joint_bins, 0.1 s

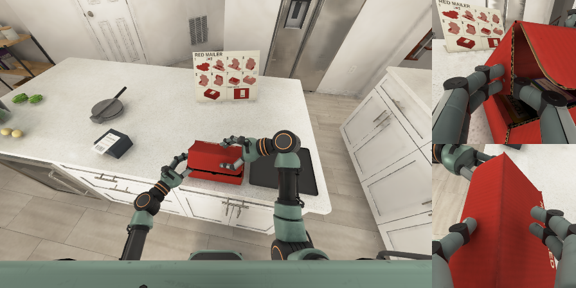R joints 8 -6 114 46 -99 17, 479 -33 170, 22 78 -59, 97 -11 21, 67, tips 0 -44 146, 12 41 147, -12 40 147. L joints -19 1 104 98 -33 -6, 503 114 109, 84 -54 -1, -54 -84 4, 0, tips 0 8 145, 12 -7 146, -12 -8 146. Torso joints 846. Base. Head 0 52. Camera 128 -1 687, 62 0 -79, 0 -100 0

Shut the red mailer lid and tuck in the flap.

129 129 125 128 132 124 138 128 128 128 128 128 128 128 128 128 128 128 128 128 128 128 0 128 128 128 128 128 128 128 128 128 128 128 128 128 128 128
